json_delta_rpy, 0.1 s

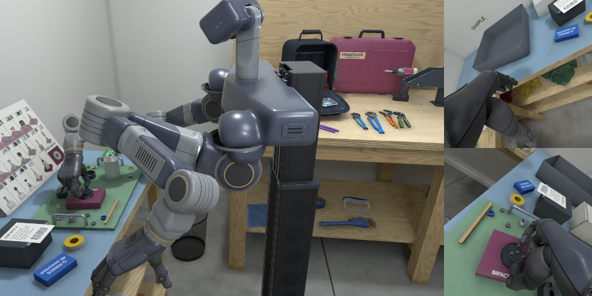R 550 -150 50, -20 3 -98, 15 99 0, 25, tips 16 19 107, 16 74 108, 7 44 65, -10 42 57, -22 41 52. L 296 407 183, 0 0 -100, -100 0 0, 96, tips 15 12 123, 21 -106 124, 4 -106 125, -13 -107 122, -28 -104 102. Base. Camera 180 924 699, -8 -90 -42, -100 9 1

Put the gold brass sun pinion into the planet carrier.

{"right": {"position": {"x": 0.2, "y": -0.7, "z": 1.1}, "grip": 0.25, "middle": {"middle_x": 0.0, "middle_y": 0.6, "middle_z": 1.9}, "ring": {"ring_x": 0.1, "ring_y": -0.9, "ring_z": 4.2}}}
